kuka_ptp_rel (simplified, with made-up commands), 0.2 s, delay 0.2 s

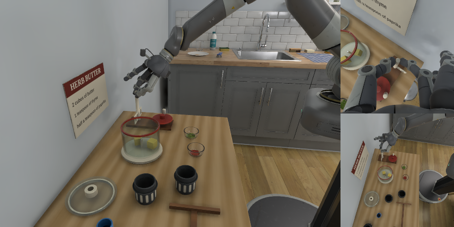R joints -16 38 -2 88 49 37 -8, 764 302 152, 40 55 -74, 84 -55 5, 8, tips 0 -15 175, 30 113 166, 0 16 177, -30 113 166. Torso joints 742. Base. Camera 203 935 468, 48 -76 -45, -84 -54 0

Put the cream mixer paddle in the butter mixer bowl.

PTP_REL {A1 -6.41, A2 -4.38, A3 -3.86, A4 2.68, A5 -2.14, A6 -3.27, A7 10.46}
GRIP(0.0)
SET_index({index_x 0.0, index_y -5.0, index_z 3.4})
SET_ring({ring_x 0.0, ring_y -5.0, ring_z 3.4})
